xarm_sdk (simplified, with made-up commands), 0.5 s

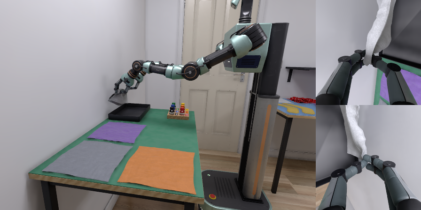R 816 -98 187, 67 14 -73, 74 0 67, 0, tips 0 -11 143, 12 -4 144, -12 1 143. L 815 98 188, 67 -14 -73, -74 0 -67, 0, tips 0 7 146, 12 -4 146, -12 -5 147. Base. Camera 358 1165 386, 17 -96 -24, -98 -18 2
right.set_servo_cartesian([816.2, -97.9, 187.4, 137.4, -6.3, 95.5])
right.set_gripper_position(0)
right.move_thumb(0.0, -11.5, 142.8)
right.move_index(11.5, -3.9, 144.4)
right.move_middle(-11.5, 0.6, 143.1)
left.set_servo_cartesian([815.4, 97.7, 187.8, -137.3, -5.8, -95.2])
left.set_gripper_position(0)
left.move_thumb(0.0, 7.2, 145.9)
left.move_index(11.5, -3.6, 146.5)
left.move_middle(-11.5, -4.8, 146.7)
base.move(0.0, 0.0, 0.0)

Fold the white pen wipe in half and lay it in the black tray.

right.set_servo_cartesian([815.7, -96.5, 187.8, 137.4, -6.1, 95.5])
right.move_thumb(0.0, 5.4, 134.4)
right.move_index(11.5, -18.2, 136.3)
right.move_middle(-11.5, -10.2, 137.1)
left.set_servo_cartesian([815.0, 99.1, 188.1, -137.2, -5.9, -95.3])
left.move_thumb(0.0, -18.7, 130.5)
left.move_index(11.5, 16.0, 135.9)
left.move_middle(-11.5, 15.4, 136.1)
base.move(18.8, -32.2, 0.0)
